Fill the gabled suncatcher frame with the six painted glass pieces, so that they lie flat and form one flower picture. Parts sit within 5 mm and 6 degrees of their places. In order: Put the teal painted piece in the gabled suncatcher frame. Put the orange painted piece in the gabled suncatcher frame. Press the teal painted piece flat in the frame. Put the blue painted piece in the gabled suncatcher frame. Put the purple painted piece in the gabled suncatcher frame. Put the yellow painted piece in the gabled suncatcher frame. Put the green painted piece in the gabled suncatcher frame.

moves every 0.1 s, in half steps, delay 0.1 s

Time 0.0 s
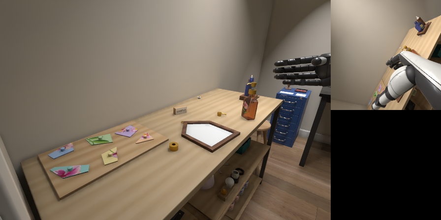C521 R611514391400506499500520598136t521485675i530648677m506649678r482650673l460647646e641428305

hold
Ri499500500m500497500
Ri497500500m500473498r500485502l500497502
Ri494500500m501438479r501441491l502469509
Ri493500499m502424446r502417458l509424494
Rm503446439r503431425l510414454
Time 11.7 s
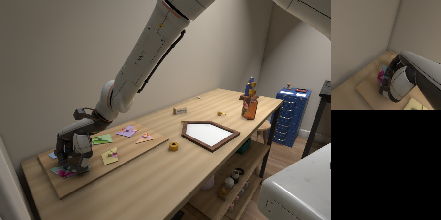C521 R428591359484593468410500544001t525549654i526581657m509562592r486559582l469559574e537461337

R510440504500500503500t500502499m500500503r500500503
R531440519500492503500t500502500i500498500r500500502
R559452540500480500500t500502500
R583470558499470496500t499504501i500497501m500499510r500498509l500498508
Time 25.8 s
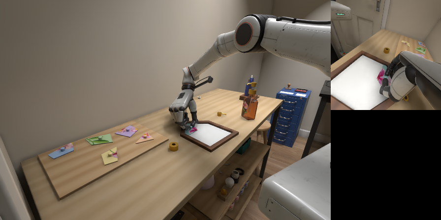C521 R534593430525594475429500430001t525550654i526581657m509562595r486559584l469558576e572491386

R503504497500494500500
R503504494500490500500
R501504496500492500500
R497506497
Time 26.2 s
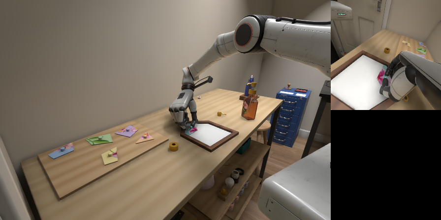C521 R534593430526594476431500427001t525550654i526581657m509562595r486559584l469558576e572492386

R500506497
R503506497
hold
Rt498503499l501500501
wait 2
R503502497t499501500i500499500
R503500497t501500500i500500501l500500499
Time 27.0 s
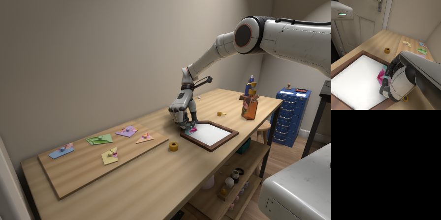C521 R534593430526594476432500427001t525549654i526580656m509562595r486559584l470558577e571493386

R503498497t501499500i500501500
Rt501498500i500502500
Rt500498500i500503500
Rt500497500i500503500
R501502499t500495500i499508500m500500503r500499503l500499502
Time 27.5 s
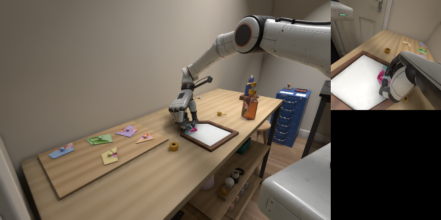C521 R534593430526594476432500427004t525547654i526582657m509562595r486559584l469558576e571492386

Rt499497501i498508500m500500507r500497504l501498506
R501504499i498508500m500500508r500497505
Rm500500503r500498504l501499505
Ri499504501m499500503r500500503
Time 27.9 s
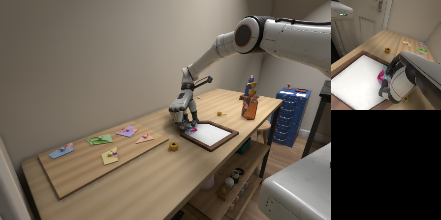C521 R534593430526594476432500427010t525544654i525590656m509562601r486556589l470556581e571492386

Rt498499501i499502501m499500503r500501502l500500502
Rt499501500i500501500r499502502
Rt499502500i500498500m500500497r499502498l500501498
Rm500500495r500501497l501501496
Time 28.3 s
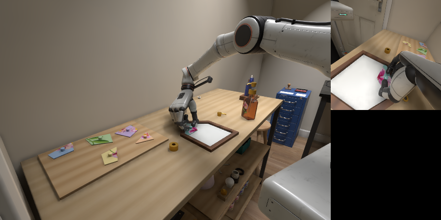C521 R534593430526594476432500427011t525545654i524592655m509562605r486557592l470555584e571492386

Rr500500496
R501502496m500500496r500501496l501501497
R501492496m500500496l500501497
R500476497m500501497r500501497
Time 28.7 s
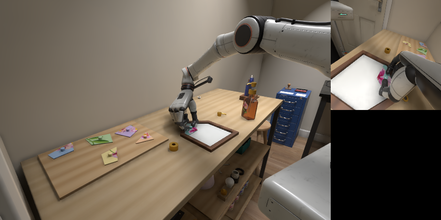C521 R534593430526594476432500427008t525547653i525590655m509562599r486558588l470557580e571492386

R500454497t500497501i500499501m500500508r500499507l500498506
R494438497
R470436491500502500500
R439446483500506500500
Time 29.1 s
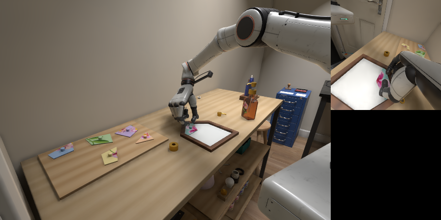C521 R534585430526594476432500427010t525545654i525590657m509561603r486557592l470555583e572487384

R409468474500508500500
R390488470500510500500
R381500468500514500500
R383500471501516501500
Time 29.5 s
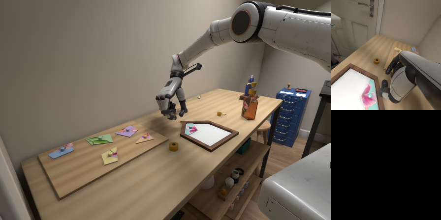C521 R515577425525594475428500431011t525544655i525590657m509561605r486557593l470555585e564486381

R392500471501514504500
R403500474501514504500
R420500479501514504500
R435500484501512504500
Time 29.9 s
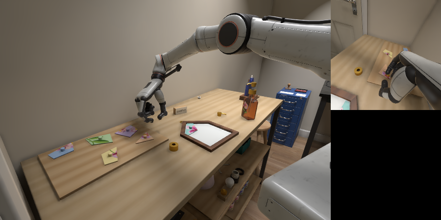C521 R491577419522593472421501439011t525544655i525590657m509561605r486557593l470555585e555493377

R456498491
R473500493503504503500
R487498499
R493498499
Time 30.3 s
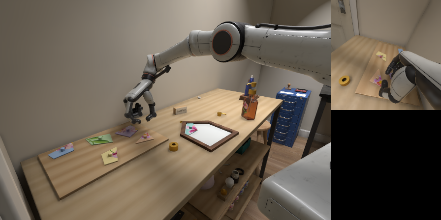C521 R480578416520594472418501443011t525544655i525590657m509561605r486557593l470555585e551497376

R499498499500502503500
hold
R503498500
hold
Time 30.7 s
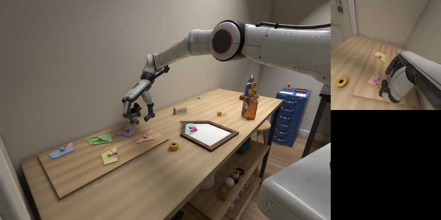C521 R479578416519594472417500444011t525544655i525590657m509561605r486557593l470555585e551496375

hold
hold
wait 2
R504496499
hold
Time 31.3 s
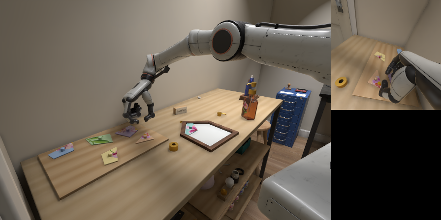C521 R479578416519594472417500444011t525544655i525590657m509561605r486557593l470555585e551496375

hold
hold
R507506490
R511516480
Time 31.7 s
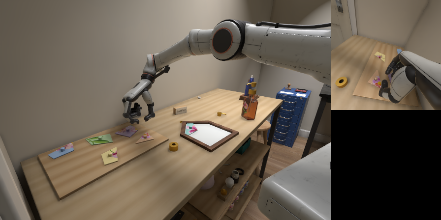C521 R479578416519594472417500444011t525544655i525590657m509561605r486557593l470555585e551496375

R514524471
R516530466
R516534469
R512536476
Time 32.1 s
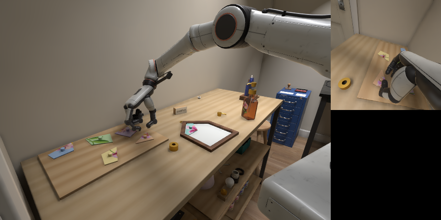C521 R482584410519594472417500444011t525544655i525590657m509561605r486557593l470555585e552488374

R508530486
R506524494
R504518499
R503512500
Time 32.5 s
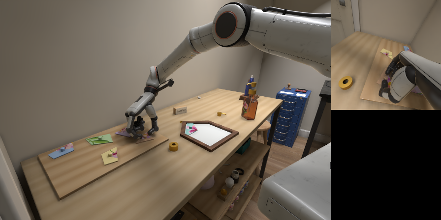C521 R483591407519594472417500444011t525544655i525590657m509561605r486557593l470555585e552487373

R501504499
Rt499500500
hold
Rt499503500i500498500
R503502500t499504501i500496501
hold
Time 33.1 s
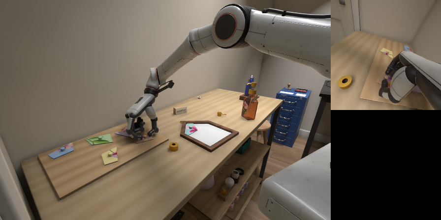C521 R483592407519594472417500444009t525545654i525589656m509561605r486557593l470555585e552488373

Rt499503501i500496501
Ri500495500
Rt500502500i501495500
Rt500503500i500499500
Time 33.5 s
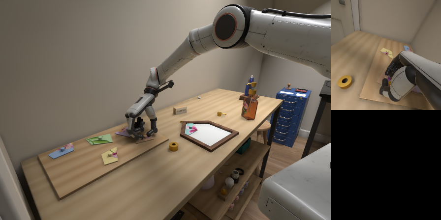C521 R483591407519594472417500444002t525549654i525584657m509561605r486557593l470555585e552488373

Rt500499500i500501500
Rt500500499i500498499m500500499l501500499
Rt500502499i501495498m500500496r500500496l501500496
Rm500500495
Rm500500495r500500496l501501496
Rm500500495r500500496l501501496
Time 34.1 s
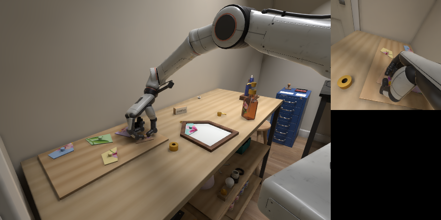C521 R483592407519594472417500444000t525550653i526582656m509562602r486557590l470555582e552488373

hold
Rm500500496r500501496l500501497
Rm500500496r500501496l500501497
R504498499t500501500i500497499m500500496l500501497
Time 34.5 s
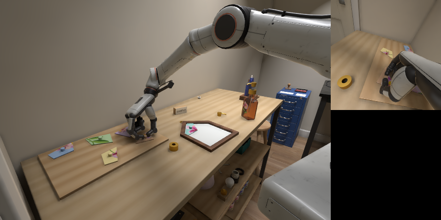C521 R483592407519594472417500444000t525550653i526582656m509562596r486557586l470557578e552488373

R504494499m500501497r499502498l500501498
R503484500m500501500l500501500
R503470500t500501500i500498500m500501502r499501501l500500501
R506450500i500499500m500500503r500500502l501499502
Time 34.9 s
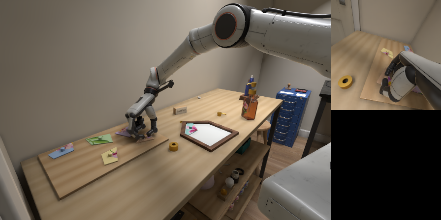C521 R483591407519594472417500444001t525550654i526582656m509563592r486559583l469558575e552487373

R511440503501504501500m500500503r500500502l501499502
R524444509501522501500t500502499i501497499
R538460515500542500500
R546476519500554500500
